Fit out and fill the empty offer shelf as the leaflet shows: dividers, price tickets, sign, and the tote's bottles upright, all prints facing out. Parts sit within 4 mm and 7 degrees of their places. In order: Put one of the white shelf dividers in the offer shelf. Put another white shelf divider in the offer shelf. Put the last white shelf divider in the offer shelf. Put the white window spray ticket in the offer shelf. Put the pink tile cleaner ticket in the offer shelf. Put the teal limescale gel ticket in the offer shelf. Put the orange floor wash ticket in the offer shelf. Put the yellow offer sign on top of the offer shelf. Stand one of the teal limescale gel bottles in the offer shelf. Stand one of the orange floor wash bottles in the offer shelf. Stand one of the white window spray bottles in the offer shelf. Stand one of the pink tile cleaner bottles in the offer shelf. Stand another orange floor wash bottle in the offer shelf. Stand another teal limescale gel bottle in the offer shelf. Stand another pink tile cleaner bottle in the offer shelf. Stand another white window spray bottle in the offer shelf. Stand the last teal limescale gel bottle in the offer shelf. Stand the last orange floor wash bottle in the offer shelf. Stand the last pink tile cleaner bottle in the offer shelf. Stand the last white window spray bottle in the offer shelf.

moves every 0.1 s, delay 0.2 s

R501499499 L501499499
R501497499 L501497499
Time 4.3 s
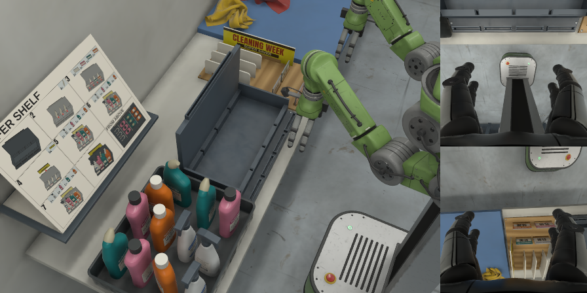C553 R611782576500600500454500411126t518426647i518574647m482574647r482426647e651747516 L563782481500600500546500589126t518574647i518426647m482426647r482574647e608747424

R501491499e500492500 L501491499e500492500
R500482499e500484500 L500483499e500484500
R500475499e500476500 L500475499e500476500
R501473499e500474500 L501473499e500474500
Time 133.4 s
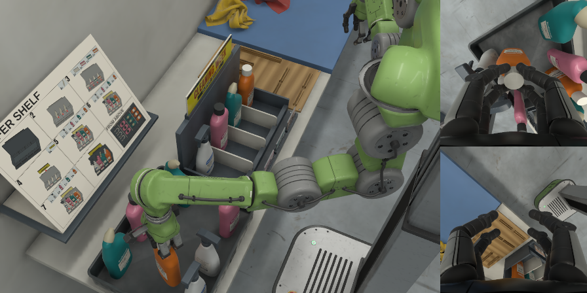C553 R617776582501600500533500406050t518467646i518533647m482533647r482467646e618728506 L465773385499600500438500579008t520511646i518487646m482491645r482510645e541724394

L526483559501476499500t498488494i500519491m500516492r500484492
L526488559501477499500
L527491559501478499500i500518492m500515493r500485493
L528494559501478499500
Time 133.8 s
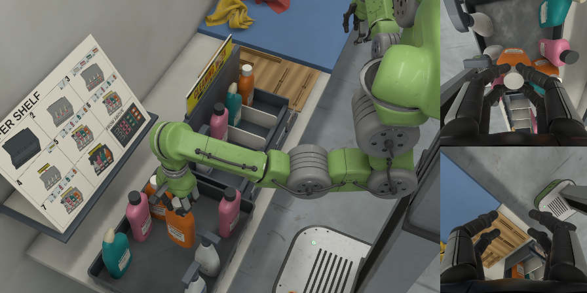C553 R617776582501600500533500406050t519467646i518533647m482533647r482467646e618728506 L474763408499600499416499554007t520510646i518487646m482491645r482510645e548722400

L529494559501477499500
L530495558501477499500
L530494559501478499500
L530494558501478499500
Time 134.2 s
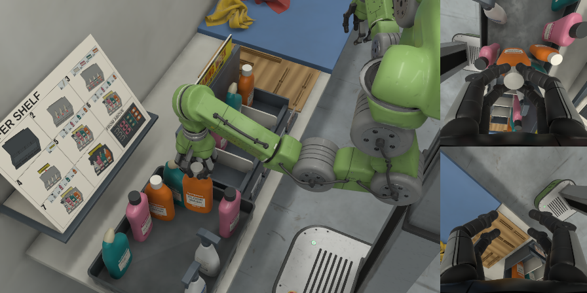C553 R617776582501600500533500406050t518467646i518533647m482533647r482467646e618728506 L485760432499600499403499525007t520510646i518487646m482491645r482510645e553724406

L529492558501477499500
L529491558501477499500
L529489558501477500500
L529487558501477500500
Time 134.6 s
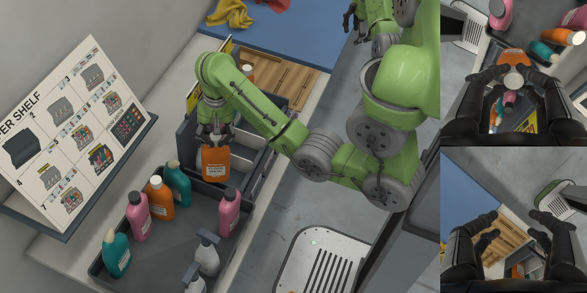C553 R617776582501600500533500406050t519467646i518533647m482533647r482467646e618728506 L497758456500600499400500494007t520510646i518487646m482491645r482510645e555723413

L528486558501477500500
L527486558501477500500
L527488558501477500500e497486536
L527490558501477500500e498485537
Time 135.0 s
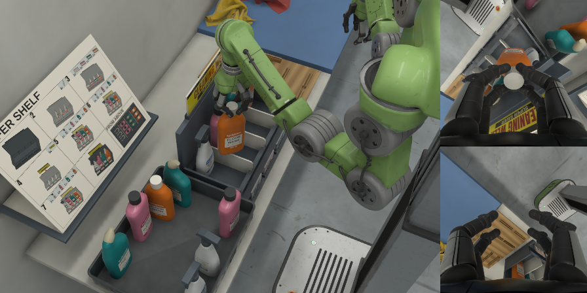C553 R617776582501600500533500406050t518467646i518533647m482533647r482467646e618728506 L508754480500600499407499462007t520510646i518487646m482491645r482510645e554719424

L527494558501478500500e500485539
L527498559502478500500e501486540
Re500499501 L526502559502479500500e501491542
L526506559502479500500
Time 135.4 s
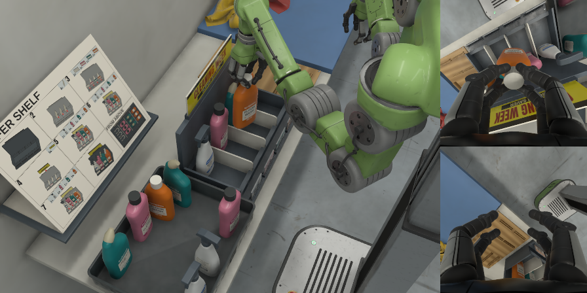C553 R617776582501600500533500406050t518467646i518533647m482533647r482467646e618728506 L519750504500600498424499435007t520510646i518487646m482491645r482510645e554712440

L524510554502481500500
L521514547502483500500
L516518534502487500500
L510518519502492500500
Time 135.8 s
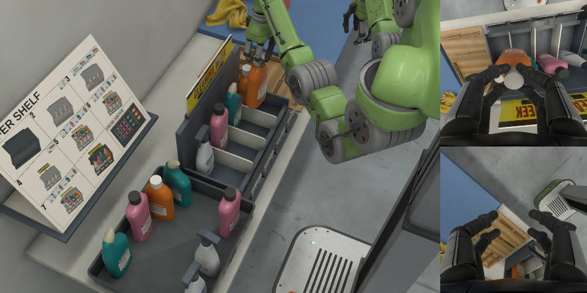C553 R617776582501600500533500406050t518467646i518533647m482533647r482467646e618728506 L529753528500600498446499416007t520510646i518487646m482491645r482510645e555710458

L505513507
hold
L501500498
L500499498
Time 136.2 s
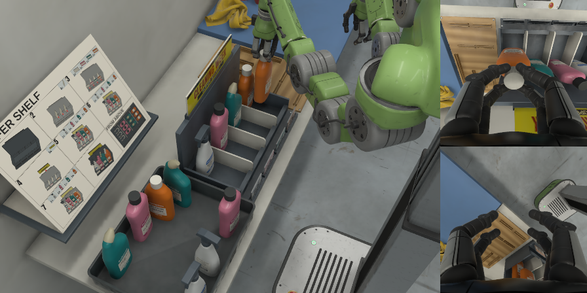C553 R617776582500600500533500406050t518467646i518533647m482533647r482467646e618728506 L534760538500600498457499410007t520510646i518487646m482491645r482510645e556711465

hold
L499501499
L498507499
Re500504502 L497516499e499501501
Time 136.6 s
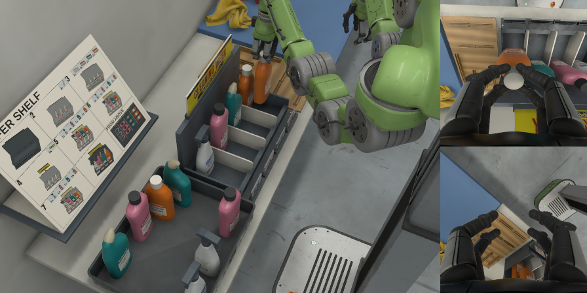C553 R617776582500600500533500406050t518467646i518533647m482533647r482467646e618728506 L534761538500600500457500410007t520510646i518487646m482491645r482510645e556712465

L497524499501500501500
L496529499
L497531499501501500500
L497526500
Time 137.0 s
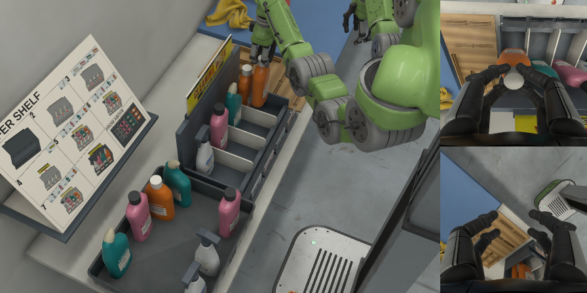C553 R617776582500600500533500406050t518467646i518533647m482533647r482467646e618729506 L532768539500600500457500410007t520510646i518487646m482491645r482510645e555713465

L498520499
L499513499
L501508498
L501503499
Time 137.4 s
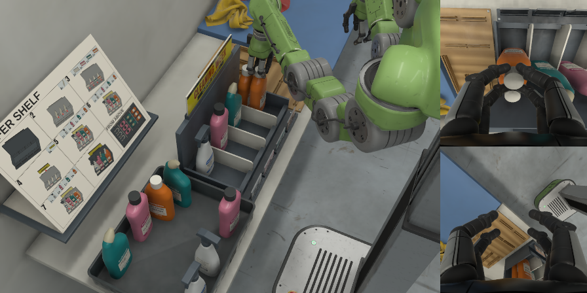C553 R617776582500600500533500406050t519467646i518533647m482533647r482467646e618729506 L531780539500600500456500410007t520510646i518487646m482491645r482510645e555717465

L501501498
hold
hold
hold
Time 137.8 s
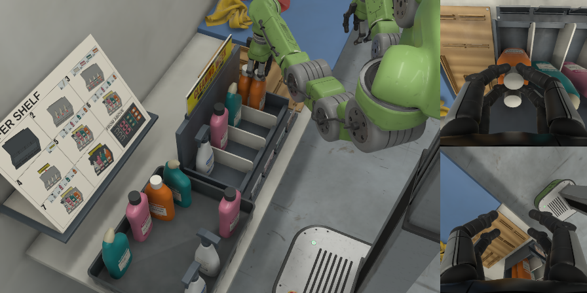C553 R617776582500600500533500406050t518467646i518533647m482533647r482467646e618729506 L531782539500600501456501410007t520510646i518487646m482491645r482510645e555717465

L500502498t499491496i500515493m500512494r500488494
Lt499504499i500501498m500498499r500502499
Lt499518500i500485500m500481501r500519501
L501500498t499523501i500479501m500475502r500524502
L501491498t499521501i500478501m500474501r500524502
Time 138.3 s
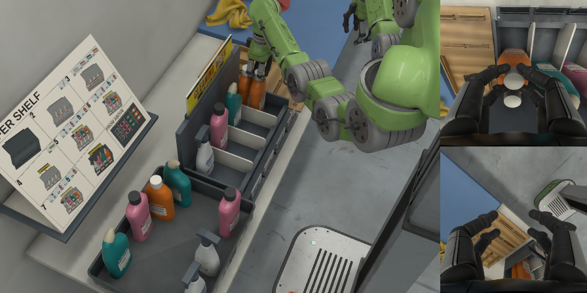C553 R617776582500600500533500406050t518467646i518533647m482533647r482467646e618729506 L531783539500600501456501410010t520513645i518487645m482490645r482511645e555717465

L500479497t499509500i500488500m500487500r500512500
L496471490i500496500m500496500r500504500
L489468481t500499500
L479468468r500499500
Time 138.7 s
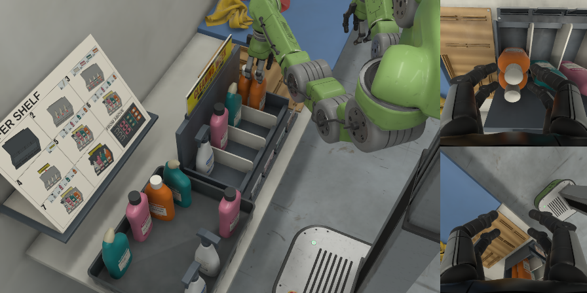C553 R617776582500600500533500406050t518467646i518533647m482533647r482467646e618729506 L531778539500600501456501410054t518535646i518465646m482465646r482535646e555717465

L471471457m500501500
L466475450499501500500
L464479447
L463484445
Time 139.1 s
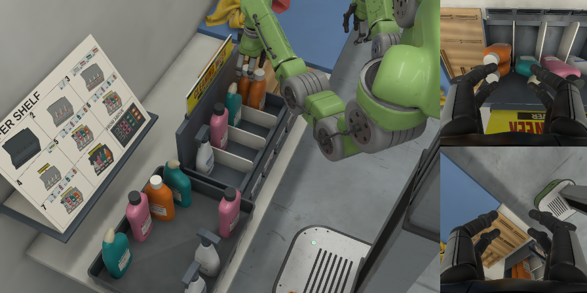C553 R617776582500600500533500406050t519467646i518533647m482533647r482467646e618729506 L521766526500600502456502410053t519534646i518465646m482466647r482534646e552719456

L462490445
L462497445
L463503444498500500500
L463507443
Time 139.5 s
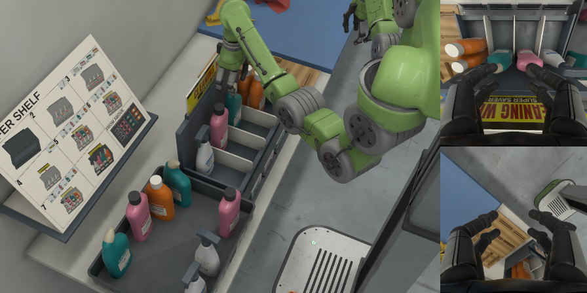C553 R617776582500600500533500406050t519467646i518533647m482533647r482467646e618729506 L506760504499600502455502411053t519534646i518466646m482466647r482534646e548720443

L463508443
L463508443e490501474
L463507443e489499476
L464504443499501500500e488499478
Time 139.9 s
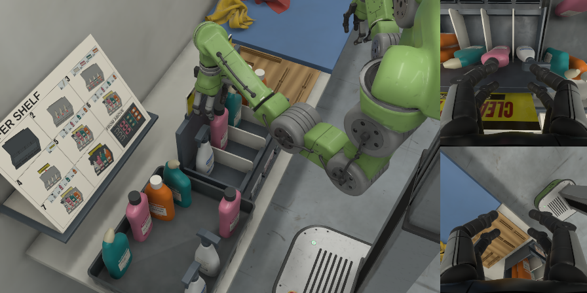C553 R617776582500600500533500406050t519467646i518533647m482533647r482467646e618729506 L490762482500600501455501411053t519534646i518466646m482466647r482534646e544722431

L464504443e486499479
L463503444e484497481
L462503445e481496483
L461504445e479497483
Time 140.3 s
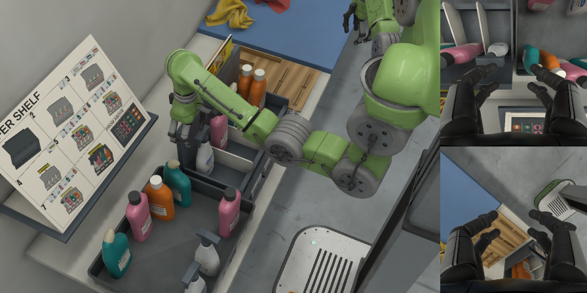C553 R617776582500600500533500406050t519467646i518533647m482533647r482467646e618728506 L475764459500600501454501411053t519534646i518466646m482466647r482534646e539722421

L461505446e477496484
L461507446e476495483
L462506446
L463506446
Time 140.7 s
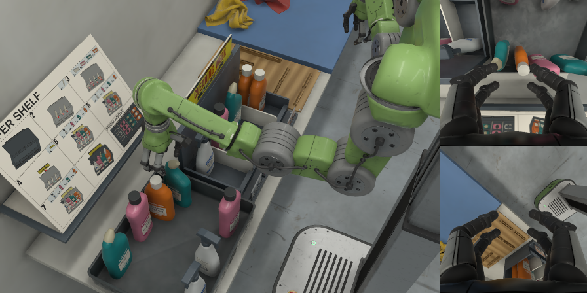C553 R617776582500600500533500406050t519467646i518533647m482533647r482467646e618728506 L458767437501600501454501411053t519534646i518466646m482466647r482534646e531721414

L463506445
L464507445
L465506445
L467506449
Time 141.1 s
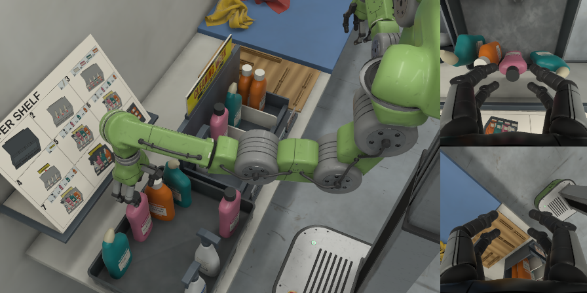C553 R617776582500600500533500406050t518467646i518533647m482533647r482467646e618728506 L443770415501600500454501411053t519534646i518466646m482466647r482534646e520717406

L470505454
L478505465
L485503477
L493502489
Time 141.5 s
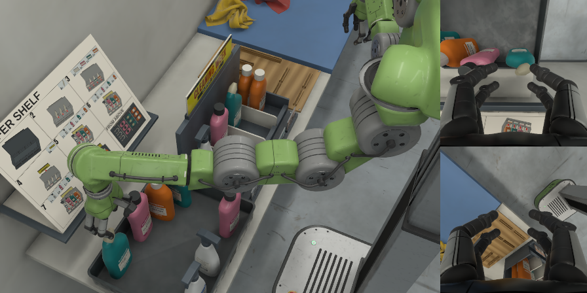C553 R617776582500600500533500406050t518467646i518533647m482533647r482467646e618728506 L429773395501600501454501411053t519534646i518466646m482466647r482534646e507711397

hold
hold
hold
hold
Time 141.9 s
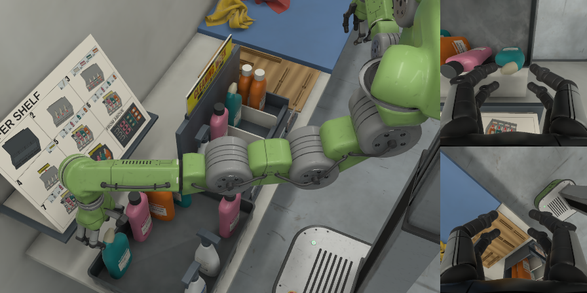C553 R617776582500600500533500406050t518467646i518533647m482533647r482467646e618728506 L426774391500600500454501411053t519534646i518466646m482466647r482534646e503708394

hold
L501500500
hold
L501500500
hold
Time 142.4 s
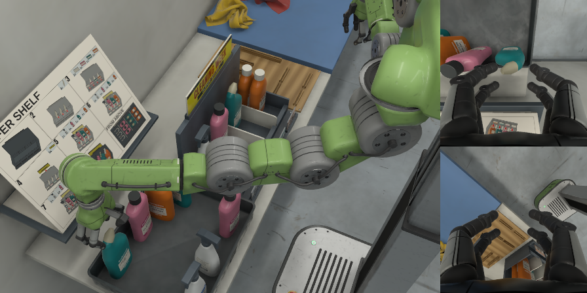C553 R617776582501600500533500406050t518467646i518533647m482533647r482467646e618728506 L426774391500600500454500411053t519534646i518466646m482466647r482534646e504708394

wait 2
L502504499500498500500t500495500i500505500m500505500r500495500
L503511500500496500500
L503518500500495500500t500495500i500505500m500505500r500495500
L503522500500495500500t500495500i500505500m500505500r500495500
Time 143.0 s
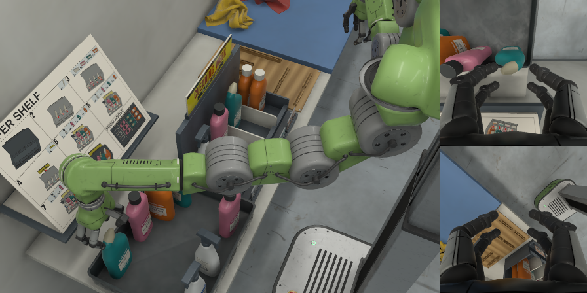C553 R617776582500600500533500406050t518467646i518533647m482533647r482467646e618728506 L426774391500600500454500411052t519534646i518466646m482466647r482534646e503709394

L502520500t500495500i500505500m500505500r500495500
L502514500t500495500i500505500m500505500r500495500
L501507500t500495500i500505500m500505500r500495500
Lt500495500i500505500m500505500r500495500
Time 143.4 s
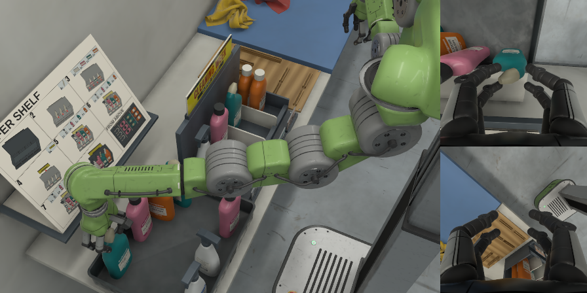C553 R617776582500600500533500406050t519467646i518533647m482533647r482467646e618728506 L427783391501600500461500408038t519526646i518473646m482473647r482527646e503712394

Lt500495500i500505500m500505500r500495500
Lt500496500i500505500m500505500r500495500
Lt500496500i500505500m500505500r500495500
Lt500496500i500505500m500505500r500495500
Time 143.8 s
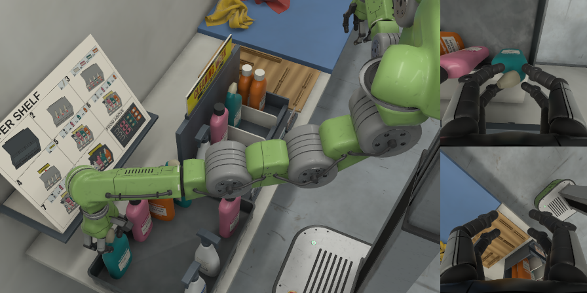C553 R617776582500600500533500406050t518467646i518533647m482533647r482467646e618728506 L427785391500600500461500408026t519520646i518478646m482479647r482521646e503712394

Lt500496500i500505500m500505500r500495500
Lt500496500i500505500m500505500r500495500
Lt500496500i500505500m500505500r500495500
Lt500496500i500505500m500505500r500495500
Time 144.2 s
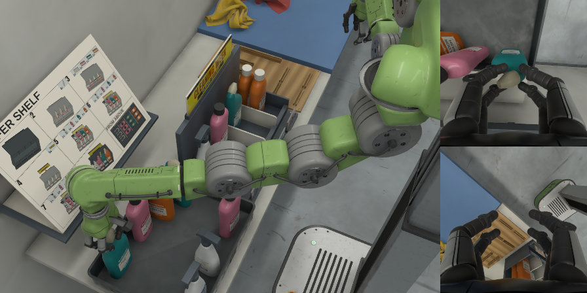C553 R617776582501600500533500406050t518467646i518533647m482533647r482467646e618728506 L427785391500600500461500408015t519515646i518484647m482484647r482516646e503712394

Lt500496500i500505500m500505500r500495500
Lt500496500i500505500m500506500r500495500
Lt500496500i500506500m500506500r500495500
Lt499500500i500504499m500504499r500499499
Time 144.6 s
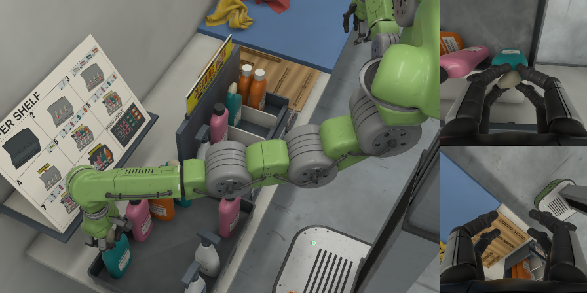C553 R617776582501600500533500406050t519467646i518533647m482533647r482467646e618728506 L427785391500600500461500408006t519510646i518489647m482489647r482511647e503712394

Lt500497498i500506497m500506496r500495497
Lt500494497i500510495m500511494r500490495
Lt500491496i500512494m500513494r500486494
Li500512494m500513494
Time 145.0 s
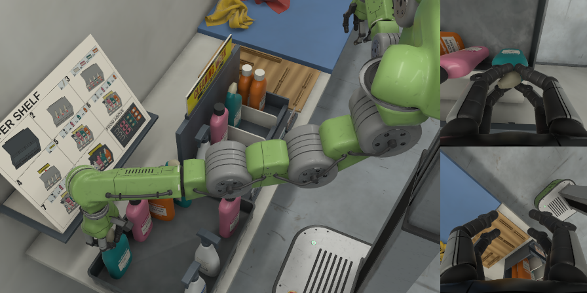C553 R617776582501600500533500406050t518467646i518533647m482533647r482467646e618728506 L427785391500600500461500408000t518509647i518492647m482492647r482508647e503712394

hold
hold
L502496500
hold
L502496500
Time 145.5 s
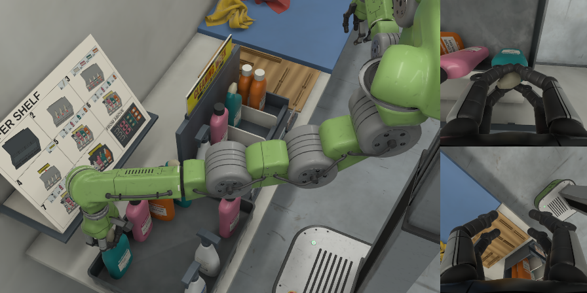C553 R617776582501600500533500406050t519467646i518533647m482533647r482467646e618728506 L427785391500600500461500408000t519506646i518494646m482494646r482506646e503712394

hold
hold
hold
L503487500
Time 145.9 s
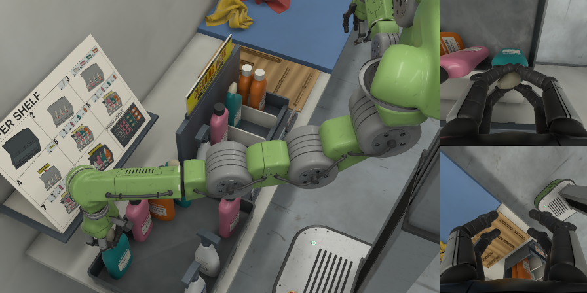C553 R617776582501600500533500406050t519467646i518533647m482533647r482467646e618728506 L427785391500600500461500408000t519506646i518494646m482494646r482506646e504713394

L506477501
L518467505
L535463510t500493497
L549464517
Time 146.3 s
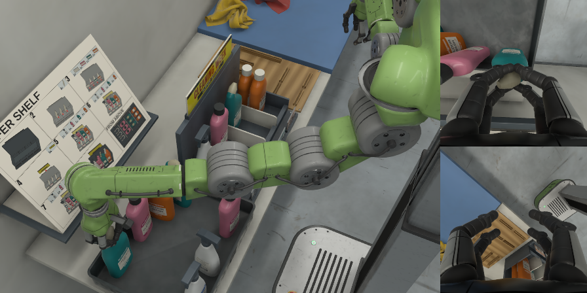C553 R617776582501600500533500406050t519467646i518533647m482533647r482467646e618728506 L427782391500600500461500408000t519506646i518494646m482494646r482506646e505713394

L556470524
L557480532
L554487537
L551493543500501498500
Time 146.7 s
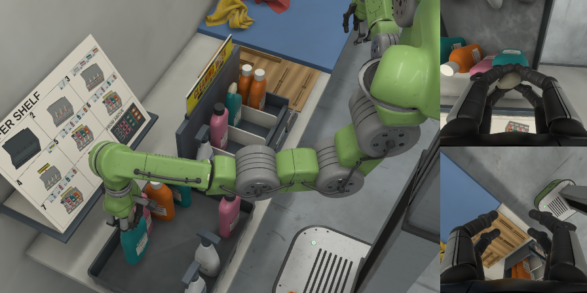C553 R617776582501600500533500406050t519467646i518533647m482533647r482467646e618728506 L441769396498600500461499408000t519506646i518494646m482494646r482506646e522719397

L548495546
Re500501500 L547497549e536499513
Re500502500 L545497551e532497512
L543496553
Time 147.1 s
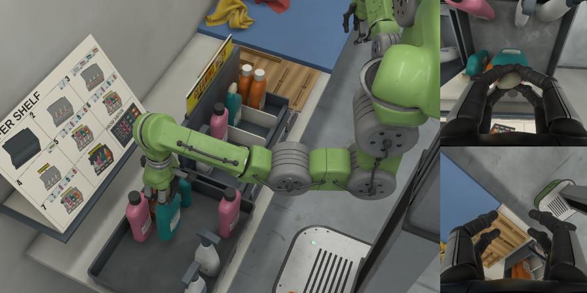C553 R617776582501600500533500406050t518467646i518533647m482533647r482467646e618728506 L465764414498600500460499408000t519506646i518494646m482494646r482506646e539724403

L541494554
L538493555
L535493556
L533493558501501499500
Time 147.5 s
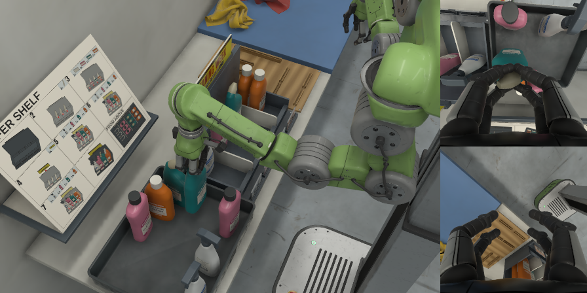C553 R617776582501600500533500406050t519467646i518533647m482533647r482467646e618729506 L483762435499600499460499408000t519506646i518494646m482494646r482506646e551724408

L531493559
L531494560501501499500
L530496560501501499500
L529497560
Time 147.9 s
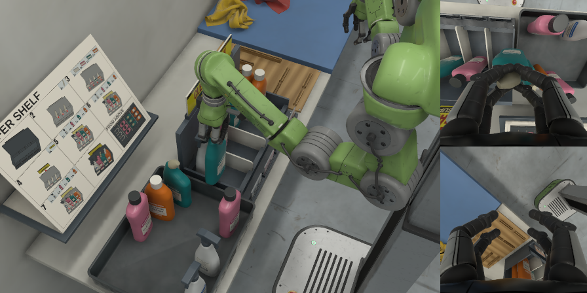C553 R617776582501600500533500406050t518467646i518533647m482533647r482467646e618729506 L496760458499600499459499409000t519506646i518494646m482494646r482506646e554723414

L529499560501501500500i500512495
L530500560
L530500559501501500500
L528500554
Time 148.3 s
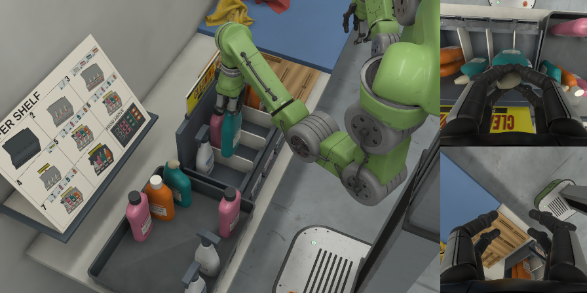C553 R617776582501600500533500406050t518467646i518533647m482533647r482467646e618729506 L508760483500600499458499409000t519506646i518494646m482494646r482506646e553723427

L525500547
L519500535502501500500t499492496r500487494
L513499523
L507499511
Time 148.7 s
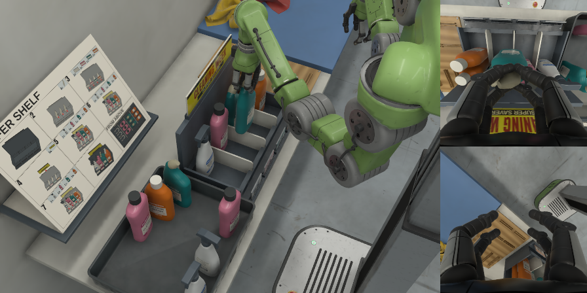C553 R617776582501600500533500406050t519467646i518533647m482533647r482467646e618729506 L519761506500600498457498410000t519506646i518494646m482494646r482506646e553723442

Li500512494
hold
L501498498
hold
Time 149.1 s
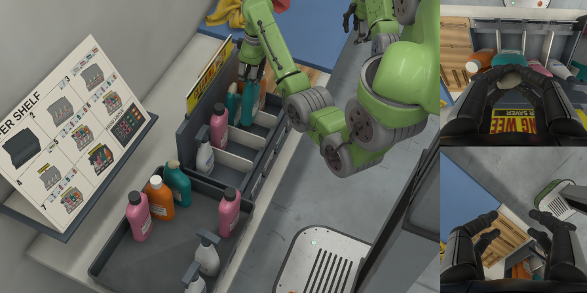C553 R617776582500600500533500406050t518467646i518533647m482533647r482467646e618729506 L522761512499600499457499410000t519506646i518494646m482494646r482506646e554723446

hold
L501499499
L500500498
hold
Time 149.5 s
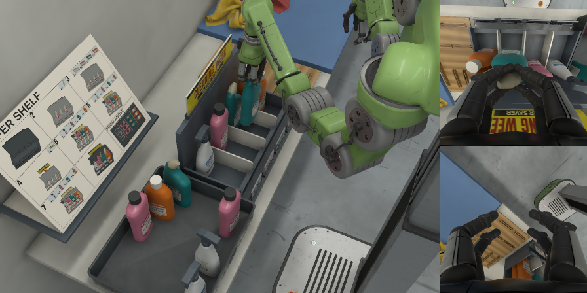C553 R617776582500600500533500406050t518467646i518533647m482533647r482467646e618729506 L522761512499600500457500410000t519506646i518494646m482494646r482506646e554723446

hold
hold
L500503499500499500500
L498510500
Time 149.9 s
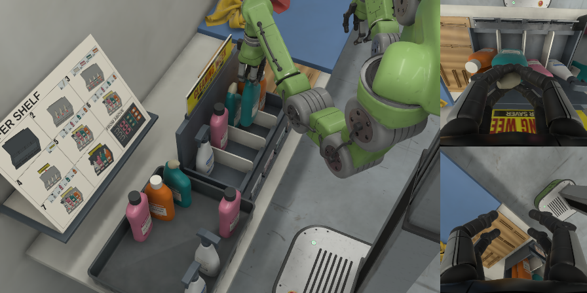C553 R617776582500600500533500406050t519467646i518533647m482533647r482467646e618729506 L522761512500600500457500410000t519506646i518494646m482494646r482506646e554724446

L497519500501499500500e499508499
L497526500501499499500
L497529500501498500500
L497528500501498500500
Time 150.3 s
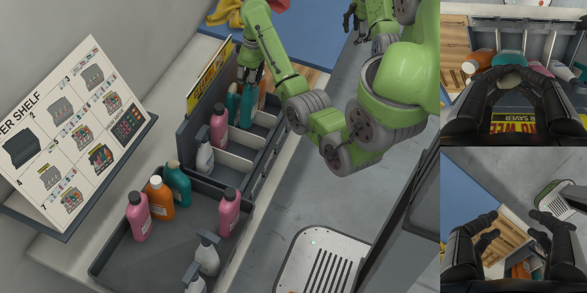C553 R617776582500600500533500406050t518467646i518533647m482533647r482467646e618729506 L521766513500600500458500409000t519506646i518494646m482494646r482506646e553726446

L498522500
L500516499
L500509499
L501506498
